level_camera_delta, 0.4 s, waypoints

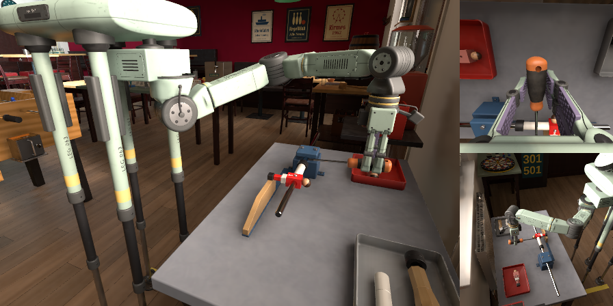R 365 270 615, 1 100 0, -41 1 -91, 32. Base. Camera 1177, 0 36 93, 100 1 0

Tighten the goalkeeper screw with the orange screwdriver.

R475500504500574501469 B500500500
